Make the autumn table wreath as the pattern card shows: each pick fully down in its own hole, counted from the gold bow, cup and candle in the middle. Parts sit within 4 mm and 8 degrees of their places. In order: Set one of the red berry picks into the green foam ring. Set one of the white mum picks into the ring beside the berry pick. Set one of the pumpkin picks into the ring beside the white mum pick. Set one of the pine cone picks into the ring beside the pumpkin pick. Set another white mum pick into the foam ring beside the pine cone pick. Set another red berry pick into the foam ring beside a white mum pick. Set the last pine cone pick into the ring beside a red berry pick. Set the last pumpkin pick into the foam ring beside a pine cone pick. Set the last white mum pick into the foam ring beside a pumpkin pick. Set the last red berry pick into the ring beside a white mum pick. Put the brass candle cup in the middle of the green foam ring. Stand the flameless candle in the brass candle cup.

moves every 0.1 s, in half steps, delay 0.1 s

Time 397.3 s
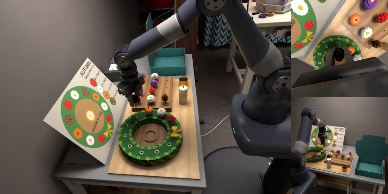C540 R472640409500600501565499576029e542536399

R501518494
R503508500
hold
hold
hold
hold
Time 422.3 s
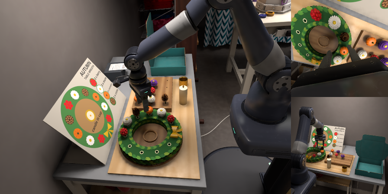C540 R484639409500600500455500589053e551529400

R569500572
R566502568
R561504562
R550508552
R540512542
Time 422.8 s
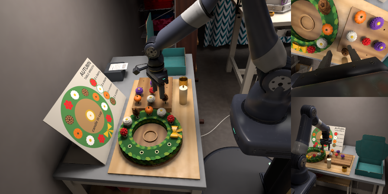C540 R501640427500600500455500589053e560525407

R527514527
R514516514
R507512505
hold
hold
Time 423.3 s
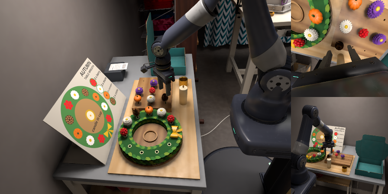C540 R506644432500600500455500589053e560525409

R500500500
hold
R502506499
R503518500
R503534500
R501544502
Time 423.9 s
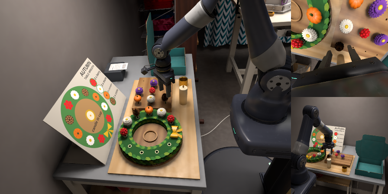C540 R506648432500600500455500589053e558527410

R501544502
R503538500
R502528499500500500492
R502516499
R500508500
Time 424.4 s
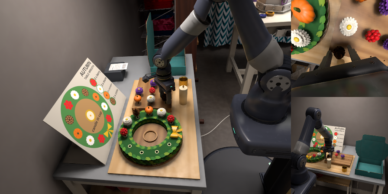C540 R506657432500600500455500589045e552531413

hold
hold
R503498500500500500477
hold
hold
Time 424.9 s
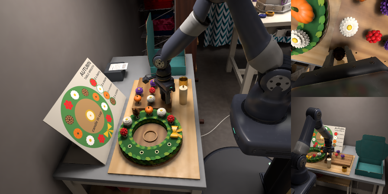C540 R506658432500600500455500589032e552532413

hold
hold
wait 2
R500484500500500500490
R500466500
R500442500
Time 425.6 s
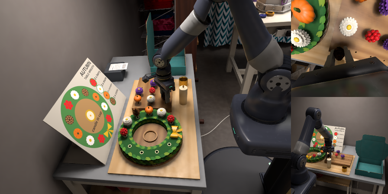C540 R506654432500600500455500589029e554530412

R498422494
R485416476
R471424454
R458446433
R450464422
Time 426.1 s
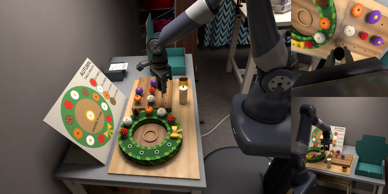C540 R500635423500600500455500589029e562523404

R445480416
R446492415
R444498412
R444500412
R446500415
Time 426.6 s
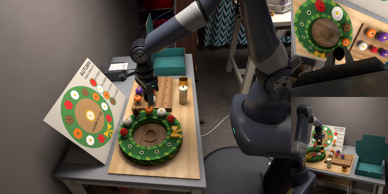C540 R484632400501600500455500589029e554527395

R446500415
R445504416
R445506416
R451512421
R456520430500500503500
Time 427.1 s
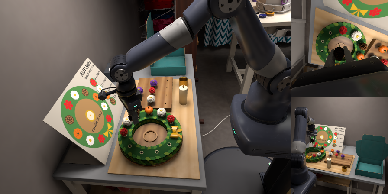C540 R469634376501600500455500589029e543536385

R469530453
R483534473
R493530488
R500522497
hold
